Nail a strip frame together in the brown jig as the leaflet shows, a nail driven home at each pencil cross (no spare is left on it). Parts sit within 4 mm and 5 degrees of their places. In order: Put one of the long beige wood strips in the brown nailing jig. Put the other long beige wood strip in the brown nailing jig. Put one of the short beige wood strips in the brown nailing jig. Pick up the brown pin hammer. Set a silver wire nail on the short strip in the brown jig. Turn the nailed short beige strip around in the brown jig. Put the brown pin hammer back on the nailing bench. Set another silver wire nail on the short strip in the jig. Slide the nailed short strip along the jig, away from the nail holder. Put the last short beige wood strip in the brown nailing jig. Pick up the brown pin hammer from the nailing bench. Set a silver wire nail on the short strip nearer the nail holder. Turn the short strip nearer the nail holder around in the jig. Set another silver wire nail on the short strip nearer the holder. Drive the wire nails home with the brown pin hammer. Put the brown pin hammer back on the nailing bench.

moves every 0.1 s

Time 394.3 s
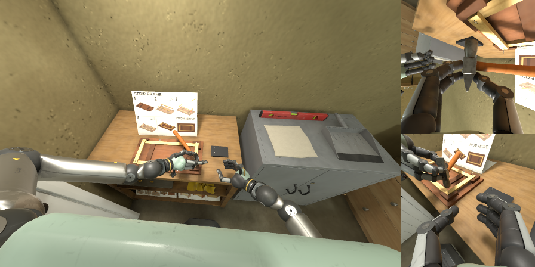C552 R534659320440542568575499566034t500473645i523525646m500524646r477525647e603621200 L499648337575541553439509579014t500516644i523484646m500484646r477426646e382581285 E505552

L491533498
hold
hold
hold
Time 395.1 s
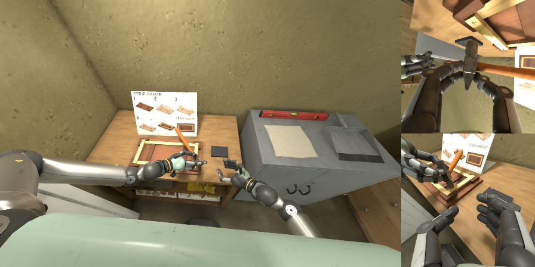C552 R534659320440542568575500566034t500473645i523525646m500524646r477525647e603621199 L497653335575541553439509579014t500516644i523485646m500484646r477426646e381582284 E505552

L509469502500500501500
L509470502499500501500
L508473502e499486507
L506479502500501501500
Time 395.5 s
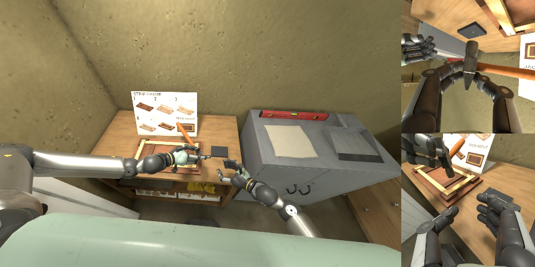C552 R534659320440542568575500566034t500473645i523525646m500524646r477525647e603621199 L501642336574542552439509579014t500516644i523485646m500484646r477426646e380577286 E505552

L503487501
L501495499
hold
hold
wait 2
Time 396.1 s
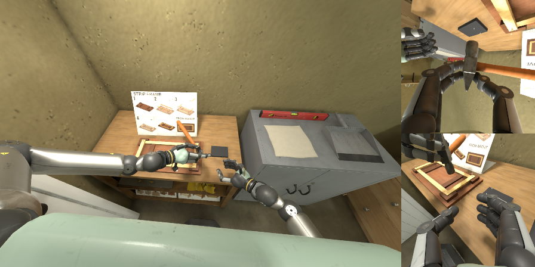C552 R534659320440542568575500566034t500473645i523525646m500524646r477525647e603621199 L501640336574543552440509579014t500516644i523485646m500484646r477426646e380575286 E505552

hold
L501500499
hold
hold
hold
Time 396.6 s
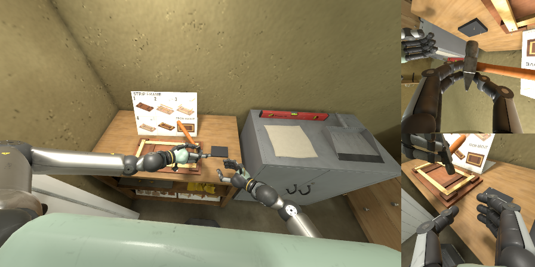C552 R534659320440542568575500566034t500473645i523525646m500524646r477525647e603621199 L502640336574543552440509579014t500516644i523485646m500484646r477426646e380575287 E505552

L482558487500500502500
L466610475499500503500e513544487
L484551484
L516446506
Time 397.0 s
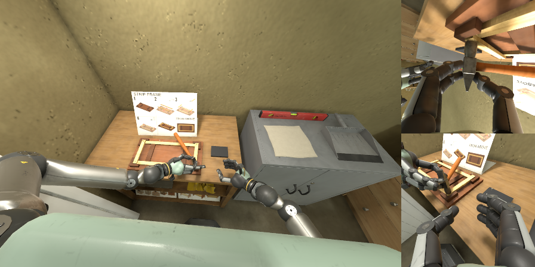C552 R534659320440542568575499566034t500473645i523525646m500524646r477525647e603621200 L495660332573545551439509579014t500516644i523483646m500484646r477426646e383584285 E505552

L518451508
L493528495e505510499
L476577481i500513495
L498496497
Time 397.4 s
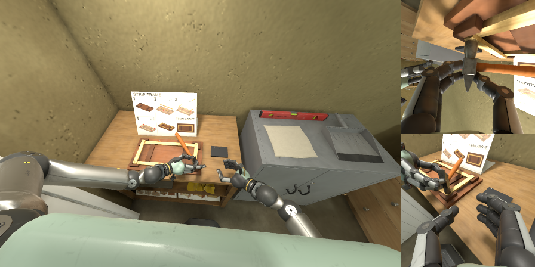C552 R534660320440542568575499566034t500473645i523525646m500524646r477525647e602621200 L495662333574542552439509579014t500516644i523484646m500484646r477426646e383585284 E505552

L518436507e491469510
L511474506500500501500e499489507
L481566487e509527493
L482557485
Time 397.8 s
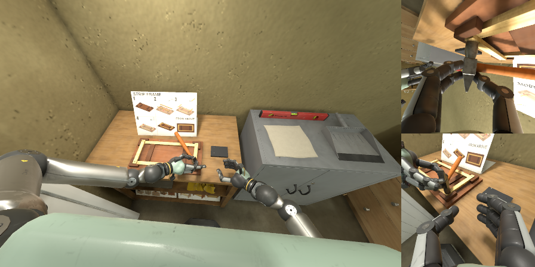C552 R534659320440542568575500566034t500473645i523525646m500524646r477525647e602621199 L495662333574542552439508579014t500516644i523483646m500484646r477426646e382584285 E505552

L511458504
L518443507
L499507500e503503501
L476579483e511531492
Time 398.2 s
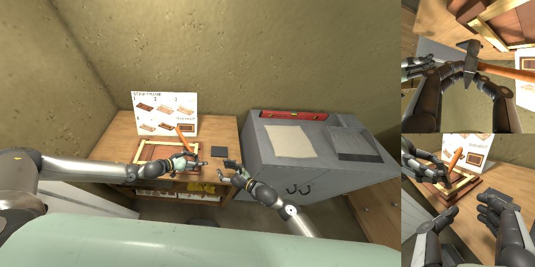C552 R534660320440542568575500566034t500473645i523525646m500524646r477525647e602621199 L495661332573547551439509579013t500516644i523485646m500485646r477426646e381581285 E505552

L493518493i500512495e503508498
L517438506i500514495e492471509
L514461508e497484507
L485550491e507521494
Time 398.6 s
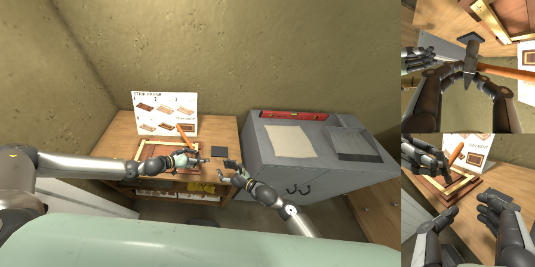C552 R534660320440542568575500566034t500473645i523525646m500524646r477525647e602621199 L498654334573546551439508579014t500515643i523484646m500484646r477426646e381578286 E505552

L478568483
L506475501
L520437508
L506490504e501497504
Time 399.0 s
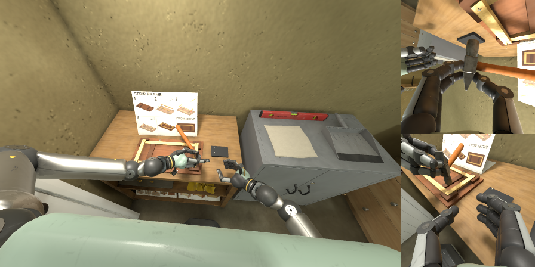C552 R534660320440542568575500566034t500473645i523525646m500524646r477525647e603621200 L500647335573545551439508579013t500515643i523484646m500485646r477426646e381579286 E505552

L476577484e512531493
L486540488
L513448504
R500500501 L503501504502500497500e504506502
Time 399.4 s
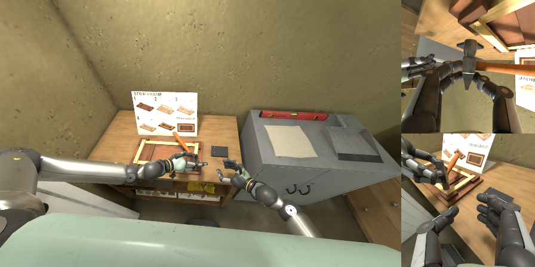C552 R534659320440542568575499566034t500473645i523525646m500524646r477525647e603621200 L499650335574543552439509579014t500515643i523483646m500484646r477426646e382581286 E505552

hold
hold
hold
hold
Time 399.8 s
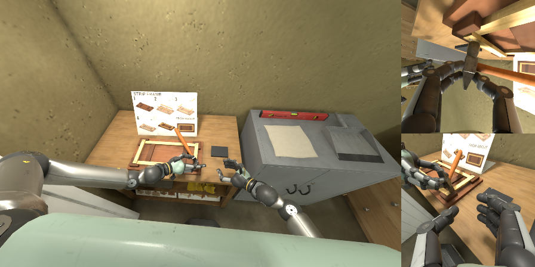C552 R534659320440542568575500566034t500473645i523525646m500524646r477525647e603621200 L496661333575541553440508579014t500515643i523485646m500484646r477426646e383585285 E505552

L503492499499500501500
L506482501499500502500
L508473503499500502500
L508470503
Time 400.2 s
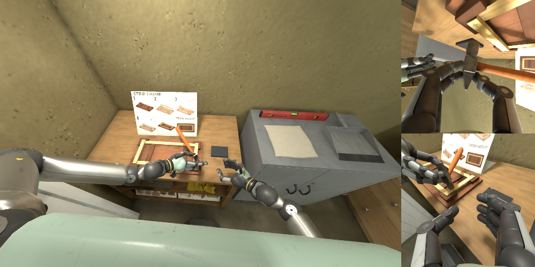C552 R534659320440542568575500566034t500473645i523525646m500524646r477525647e603621199 L498654334574544552439509579014t500515643i523485646m500484646r477426646e382582285 E505552

L509469503499500501500
L508471502499500502500
L507474502
R500500499 L506479502500501501500
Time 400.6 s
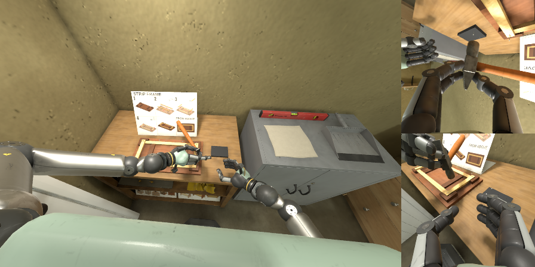C552 R534659320440542568575500566034t500473645i523525646m500524646r477525647e603621199 L501642335573546551439508579014t500515643i523485646m500484646r477426646e380576286 E505552

L504488500e501492505
L501495499500500500500
L500498499
hold
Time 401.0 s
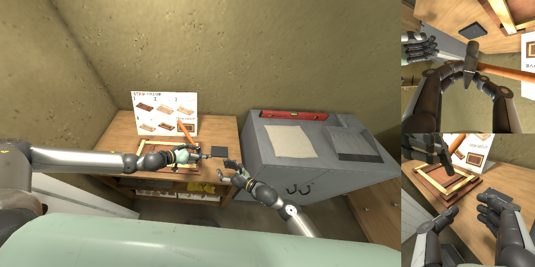C552 R534659320440542568575500566034t500473645i523525646m500524646r477525647e603621199 L502641335573546551439509579014t500515643i523485646m500484646r477426646e380574287 E505552

hold
L500499499499500500500
L500499500497500500500
L500498501496499501500
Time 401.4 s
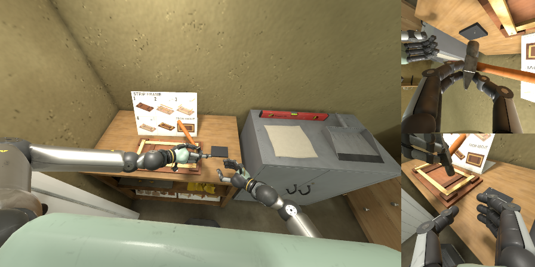C552 R534659320440542568575500566034t500473645i523525646m500524646r477525647e603621199 L502641336573548549439511579014t500515643i523485646m500484646r477426646e380574288 E505552

L500498500497499501500
L500498499498500500500
hold
hold
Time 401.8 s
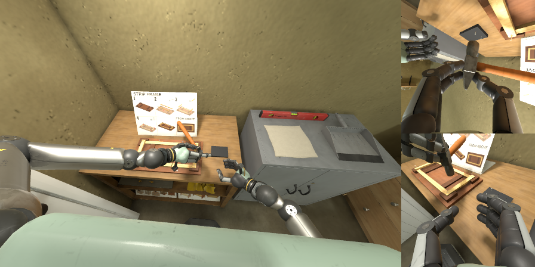C552 R534659320440542568575500566034t500473645i523525646m500524646r477525647e603621199 L502641336572550548439513578014t500515643i523485646m500484646r477426646e380573288 E505552

L500499499
L497509497
L482557488
L467602478e510543486
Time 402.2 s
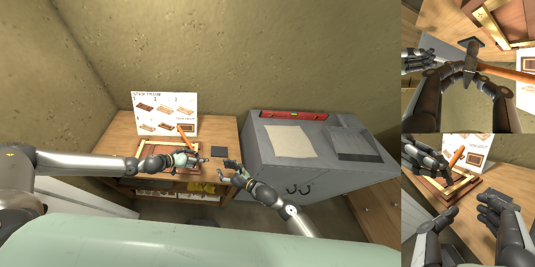C552 R534659320440542568575500566034t500473645i523525646m500524646r477525647e602621199 L496658333572550548439514578014t500515643i523485646m500484646r477426646e380577287 E505552

L485540489e505516496
L517441508e495473510
L518455509e497482508
L489542492m500515494e505518495
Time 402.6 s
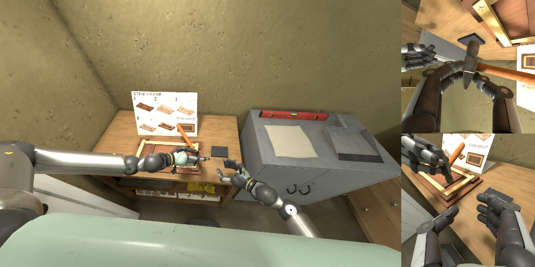C552 R534660320440542568575500566034t500473645i523525646m500524646r477525647e602621199 L498652334572550548439513578014t500515643i523484646m500484646r477426646e380576287 E505552

L478567482i500512496
L505476500
L519439508i500514495m500516494
L502500502e502501502
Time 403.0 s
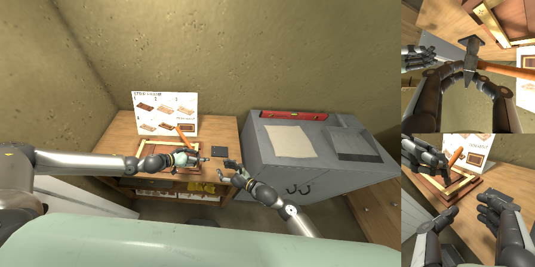C552 R534659320440542568575499566034t500473645i523525646m500524646r477525647e603621200 L500648336573549549439513578012t500514643i523484646m500485645r477426646e381577287 E505552

L477574484e509530492
L492521492e502508497
L517436508e494470510
L513467506e499487507
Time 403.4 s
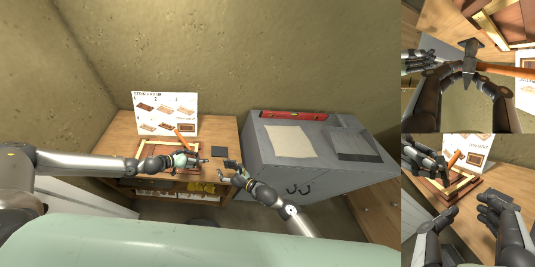C552 R534659320440542568575499566034t500473645i523525646m500524646r477525647e603621200 L500646336573548549439513578014t500514643i523483647m500483646r477426646e382577287 E505552

L482560488e507525493
L482555485i500512495
L513452506i500514495
L518445508
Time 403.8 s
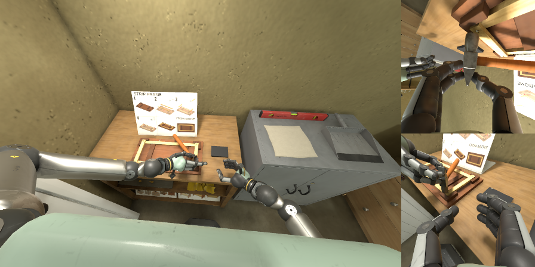C552 R534659320440542568575499566034t500473645i523525646m500524646r477525647e603621200 L499650335573548549439513578007t500513643i523483647m500489644r477426646e382579286 E505552

L495518497m500512496e503508499
L477573483e509530492
L499498497i500509497
L520434508i500512496m500516494e495470511
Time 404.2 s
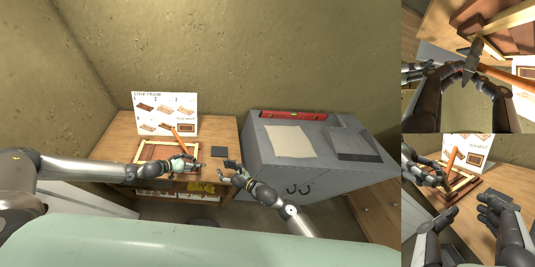C552 R534659320440542568575499566034t500473645i523525646m500524646r477525647e603621200 L497655334572550548439513578011t500513642i523484647m500484646r477426646e382580286 E505552

L526431514i500513495e498473513
L511471504i500516494m500513495e500487506
hold
hold
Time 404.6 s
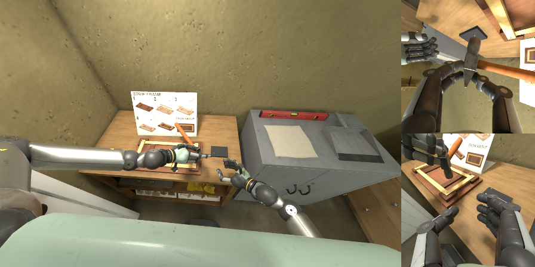C552 R534659320440542568575500566034t500473645i523525646m500524646r477525647e602621199 L501642336572550548439513578011t500513643i523484647m500485646r477426646e380573288 E505552

L499498498501500500500
Lt500488495i500510496m500508497r500493497
L500501501501497500500t500497499i500507497m500506498r500474485
L499504503500493500500t500489496i500514495m500512496r500480489
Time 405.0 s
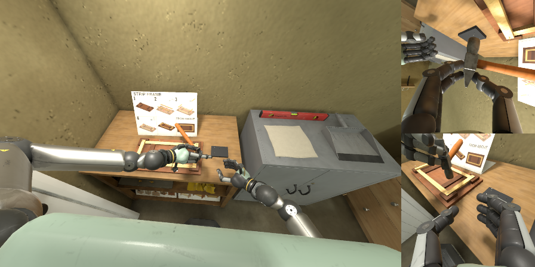C552 R534659320440542568575500566034t500473645i523525646m500524646r477525647e603621199 L501643336571550551436513576012t500515644i523484647m500485646r477412640e381574288 E505552

L497507505500490499500t500482491i500519492m500517493r500493496
L496508507501487499500i500518493m500515494r500506504
L496509508501485499500t500479490r500507504
L497510508501485499500r500507504
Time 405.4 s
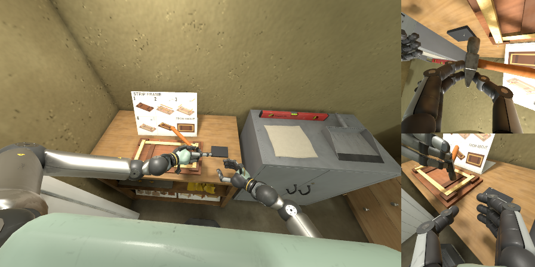C552 R534659320440542568575500566034t500473645i523525646m500524646r477525647e603621199 L499647340560548563423514562011t500515644i523486646m500487646r477413640e384580288 E505552

L496510508501485500500r500507504
L496510508501485500500r500507504
L496511508501485499500
L497511507501485499500e520523503
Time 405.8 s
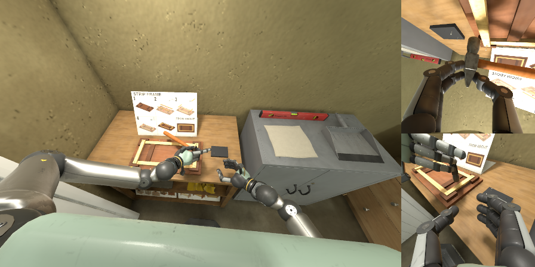C552 R534659320440542568575500566034t500473645i523525646m500524646r477525647e603621199 L497652345546547575412515544010t500515644i523486646m500487646r477420644e390590288 E505552

L497514505501489500500r500503501e519520503
L499521502501494500500e515517500
L499521500e510513498
L500514499501499500500e506507499
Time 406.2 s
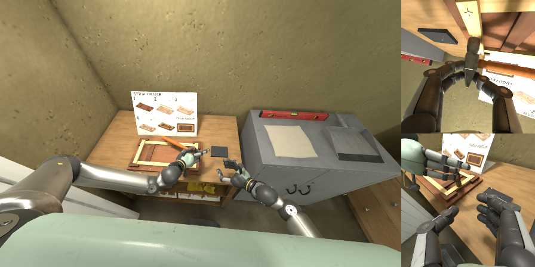C552 R534659320440542568575500566034t500473645i523525646m500524646r477525647e602621199 L497660346540546579408516537010t500514644i523486646m500487646r477422645e396597289 E505552

L499506498
L498506497
hold
hold
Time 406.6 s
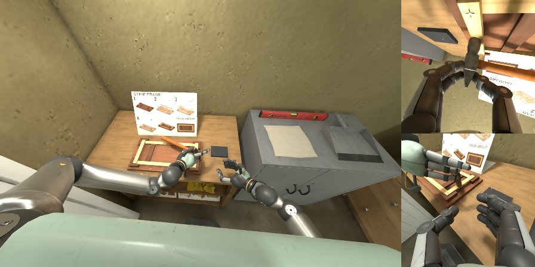C552 R534660320440542568575500566034t500473645i523525646m500524646r477525647e602621200 L497660347540545580408516537011t500514643i523485646m500486646r477422645e397598289 E505552

hold
L498506498500500502500t500485493i500514495m500513495
L498507498501500504500t500487494i500512496m500511496
L498508498502500504500t500489496i500510497m500509497
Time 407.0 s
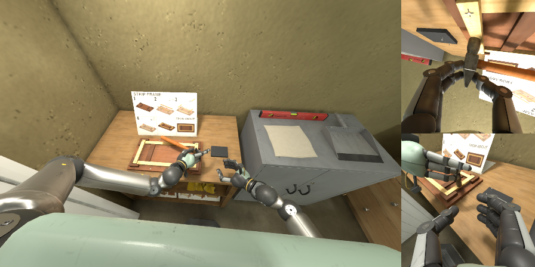C552 R534659320440542568575500566034t500473645i523525646m500524646r477525647e602621200 L497660347539545581408513537011t500514643i523485647m500485646r477422645e397599289 E505552

L497509498502500504500t500490496i500510497
L497509498502500504500t500491496i500509497m500508497
L497510498502500504500t500493497
L497510498502501505500t500494498
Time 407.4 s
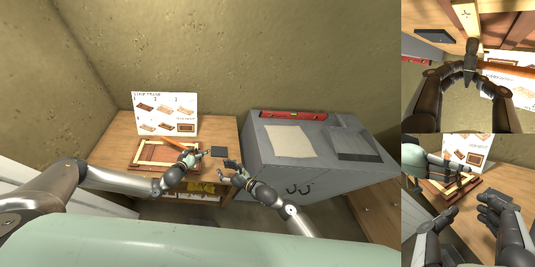C552 R534660320440542568575500566034t500473645i523525646m500524646r477525647e602621200 L497661347537543582408509537012t500514644i523484647m500485646r477422645e399601289 E505552

L497510498502501505500m500508498
L497510498502500505500
L497510498i500510497
L497510498500500503500
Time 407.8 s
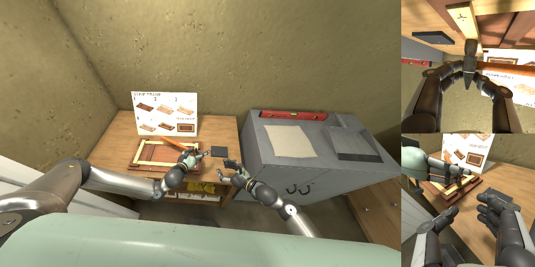C552 R534659320440542568575500566034t500473645i523525646m500524646r477525647e602621200 L497661347536541584407504538014t500515644i523483647m500484647r477422645e401602289 E505552

L497509499
Lt500493498i500510497m500508498
hold
Lt500491496i500512496m500510496r500499499
Lt500484493i500517494m500515494r500497499
Lt500480490i500520492m500518492r500498499
Lm500518493r500499500
Lr500502501
hold
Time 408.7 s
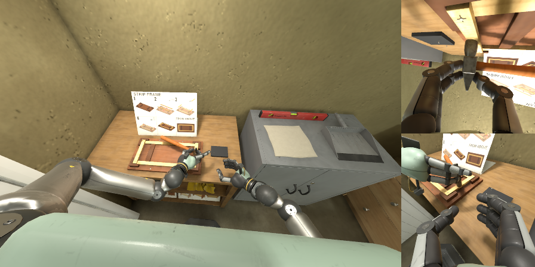C552 R534659320440542568575500566034t500473645i523525646m500524646r477525647e602621200 L497661347536541584407504538013t500515644i523483647m500484646r477421645e401602289 E505552

hold
L497497499
L497486502
L499480514501499501500
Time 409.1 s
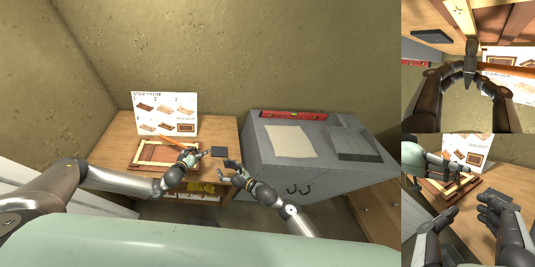C552 R534659320440542568575500566034t500473645i523525646m500524646r477525647e603621199 L496658347535543583407503537013t500515644i523484647m500485646r477422645e400601289 E505552

L502480524502497499500e502490512
L502486532503496499500e506492513
L503492536503496499500e508494512
L502496532502497499500
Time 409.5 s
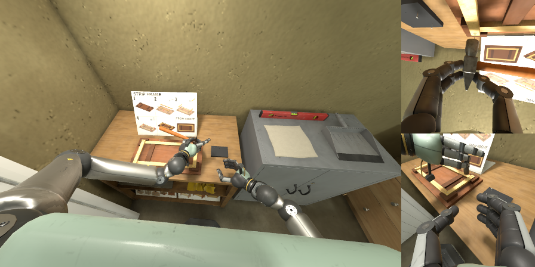C552 R534659320440542568575500566034t500473645i523525646m500524646r477525647e602621199 L497653362531539587405504532013t500515644i523484647m500485646r477422645e402598293 E505552

L501497523501498499500
L500498511
hold
hold
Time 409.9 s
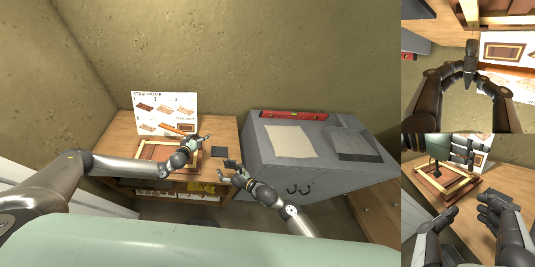C552 R534659320440542568575500566034t500473645i523525646m500524646r477525647e603621199 L498653366530539587405504531013t500515644i523484647m500485646r477422645e403597295 E505552

hold
L500501502499497499500
L501503504498494498500
L502505503497495498500
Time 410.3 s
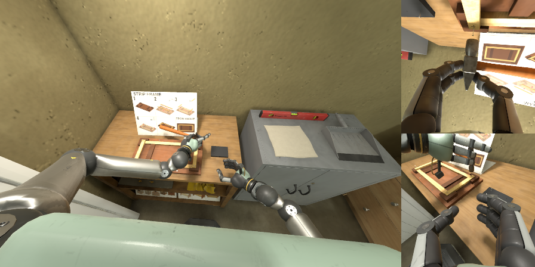C552 R534659320440542568575500566034t500473645i523525646m500524646r477525647e603621199 L498654368527540588404507526013t500515644i523484647m500485646r477422645e405598295 E505552

L501506501498497498500
L499506499499498499500
L499505498500499500500
L499502498
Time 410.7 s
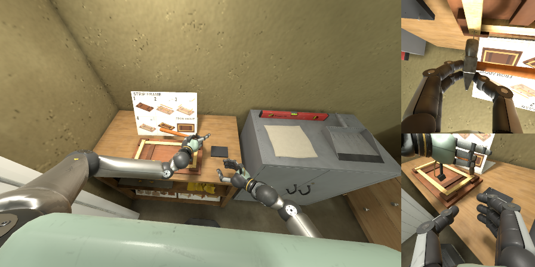C552 R534659320440542568575500566034t500473645i523525646m500524646r477525647e603621199 L498657368525541588403509524013t500515644i523484647m500485646r477422645e406600295 E505552

hold
hold
hold
L499503498
L499505498
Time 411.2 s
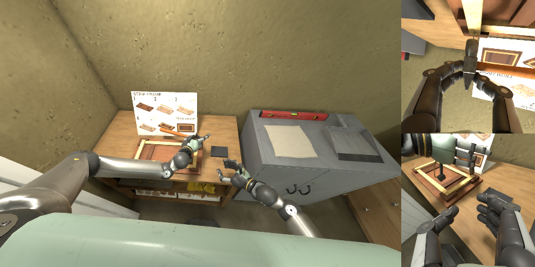C552 R534659320440542568575500566034t500473645i523525646m500524646r477525647e602621199 L498657368525540588403509524013t500515644i523484647m500485646r477422645e407600295 E505552

hold
hold
hold
hold
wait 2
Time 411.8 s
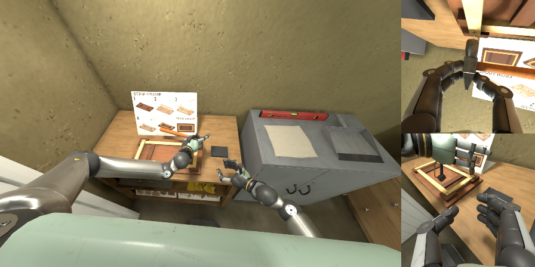C552 R534659320440542568575500566034t500473645i523525646m500524646r477525647e602621200 L498657368525540588403509524013t500515644i523484647m500485646r477422645e407600295 E505552

hold
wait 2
L500492502500501501500
L501478506501503501500
L502461512502504500500e486479508
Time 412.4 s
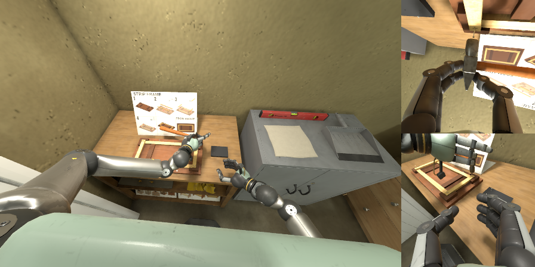C552 R534659320440542568575500566034t500473645i523525646m500524646r477525647e602621199 L498653369527540588404508525013t500515644i523484647m500485646r477422645e405599295 E505552

L503454512502505500500e485475508
L503460510502504500500e487479505
L502472506501503500500e491486503
L501484503501502500500
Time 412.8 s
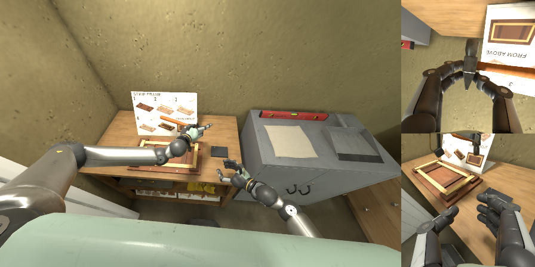C552 R534659320440542568575500566034t500473645i523525646m500524646r477525647e603621199 L499638374532538587405508531013t500515644i523484647m500485647r477422645e400590298 E505552

hold
hold
L491557480
L484608462500500500500e519546477
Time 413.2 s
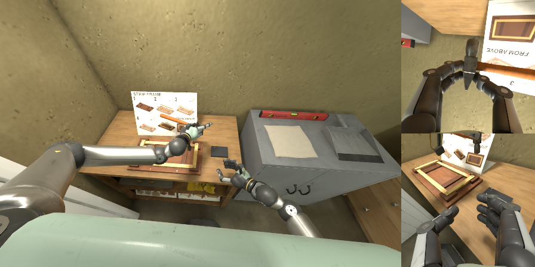C552 R534659320440542568575500566034t500473645i523525646m500524646r477525647e602621199 L498645372532538587406508532013t500515644i523485647m500485647r477422645e400593296 E505552

L491550479e508520490
L508442516e490473514
L509448520
L496531491
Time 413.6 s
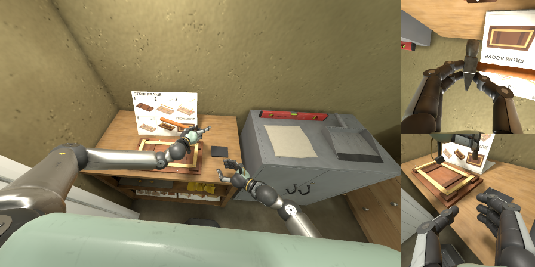C552 R534660320440542568575500566034t500473645i523525646m500524646r477525647e603621200 L499643373533537587406508532013t500516644i523485647m500485646r477422645e401593297 E505552

L488579470e514533483
L499495496e500498502
L510432519e487468517
L505473513e496489507
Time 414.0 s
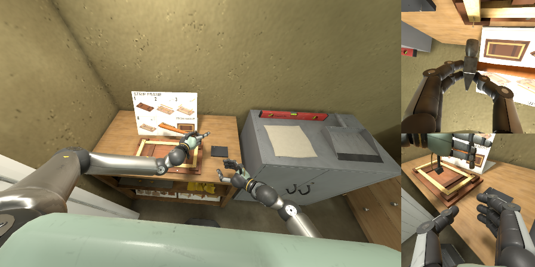C552 R534659320440542568575499566034t500473645i523525646m500524646r477525647e603621200 L498646372532538587406508532013t500516644i523485647m500485646r477422645e401593297 E505552

L491567479e513528486
L491557477e510524487
L505454509e492481509
L510439520e489472515
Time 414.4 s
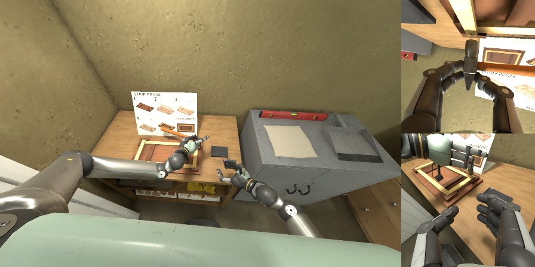C552 R534659320440542568575499566034t500473645i523525646m500524646r477525647e603621200 L497653369533538586406508532014t500517644i523485647m500486646r477422645e402596295 E505552

L500506501e502502500
L488580471e514534482
L496518489e503508495
L509434517e487469515
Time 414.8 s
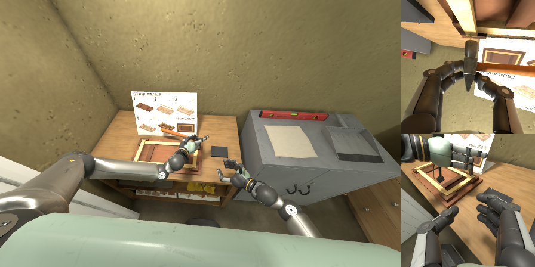C552 R534659320440542568575499566034t500473645i523525646m500524646r477525647e603621200 L496657368533538587406508532014t500517644i523485647m500486646r477422645e403598294 E505552

L507458517e494482511
L493550484e509521490
L489569473e512529485
L502475503e496490504
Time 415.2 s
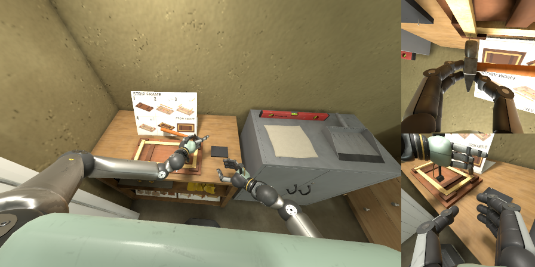C552 R534659320440542568575500566034t500473645i523525646m500524646r477525647e602621199 L496658368533536587406509532014t500517644i523485647m500486646r477422645e403599293 E505552

L510433520e488469516
L503487508e499495504
L489578474e515533483
L493537483e507517491
